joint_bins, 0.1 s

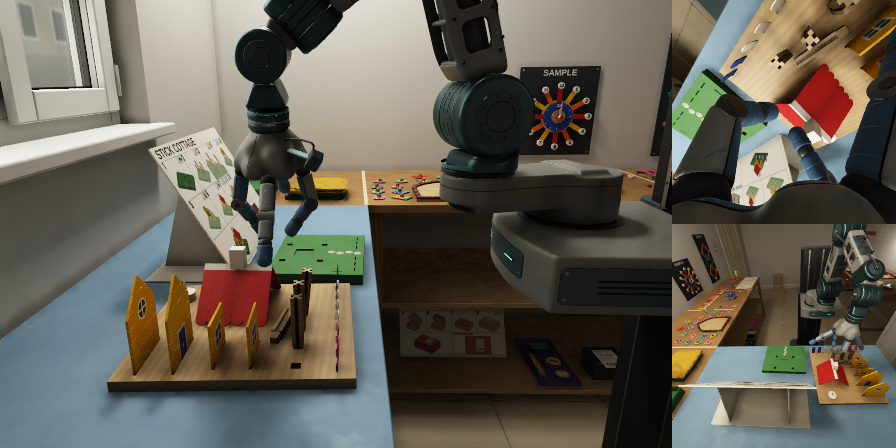R joints -16 1 9 124 15 47 0, 528 55 160, 2 -18 -98, 100 6 1, 24, tips 0 -22 157, 124 0 138, 0 21 157, -124 0 138. Torso joints 580. Base. Camera 376 774 382, 8 -95 -29, -100 -8 -1

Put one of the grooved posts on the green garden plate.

125 129 127 137 116 120 137 44 128 128 128 128 128 128 128 128 128 128 128 128 128 128 128 128
